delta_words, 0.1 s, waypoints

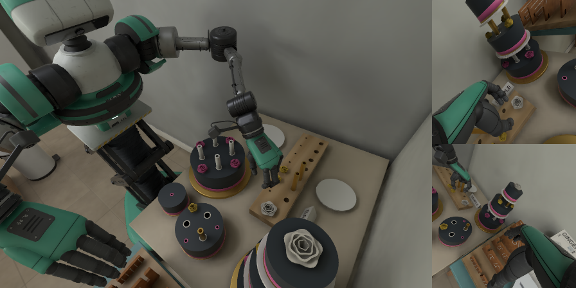R -252 364 128, 0 100 -1, 97 -1 -24, 96, tips 15 -12 123, 21 106 124, 4 106 125, -13 107 122, -28 104 102. L 73 527 363, 0 100 0, -53 0 85, 36, tips 15 -21 124, 24 -72 125, 6 -72 125, -10 -40 66, -21 -39 59. Base. Camera 678, -8 71 70, 99 11 0

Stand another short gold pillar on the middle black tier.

R right 0 tipaway 0t500500500 L right 115 down 2 away 27 ccw 6 open 1t500500500i500500500m500500500r500501500l500500500 B500500500
